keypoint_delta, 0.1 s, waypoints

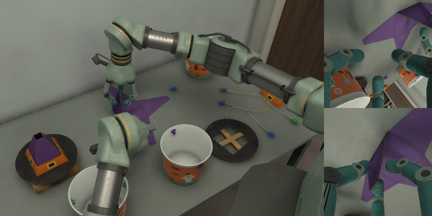R -119 708 727, -9 99 -6, 84 10 53, 24, tips 0 -19 147, 18 10 147, -17 10 147. L -54 674 553, 10 77 63, -80 -32 51, 44, tips 0 30 147, 26 -15 146, -26 -15 146. Base. Camera 1594, 1 72 70, 100 -2 0

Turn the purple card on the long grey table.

R499500499513501509490498495t500508500i494497500m506496500 L501501500496497503502501497t500501500i500500500m500500500 B500500500
